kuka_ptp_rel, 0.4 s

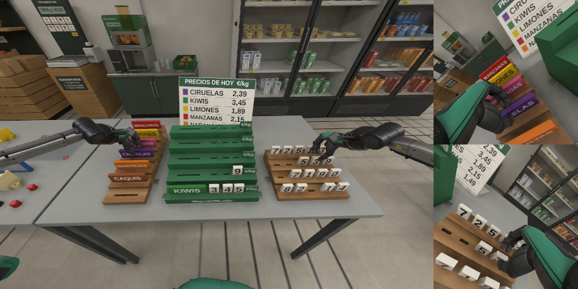R joints 73 70 -80 94 -115 42 -153, 573 -349 114, 6 2 -100, 99 10 6, 22, tips 15 28 125, 23 65 126, 6 65 125, -10 40 66, -21 39 60. L joints 60 78 -69 100 53 -45 44, 538 411 104, 7 1 -100, -99 -14 -7, 22, tips 15 -29 124, 24 -66 125, 6 -65 125, -10 -40 66, -21 -39 60. Torso joints 301. Base. Head 6 38. Camera 116 9 543, 74 8 -67, 11 -99 -1

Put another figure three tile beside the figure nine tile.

R: PTP_REL {A1 0.06, A2 -0.86, A3 -3.47, A4 -2.74, A5 0.09, A6 -3.88, A7 -0.43}
R: GRIP(21.5)
L: PTP_REL {A1 -0.04, A2 -0.03, A3 -0.03, A4 -0.01, A5 -0.07, A6 0.03, A7 0.06}
L: GRIP(22.2)
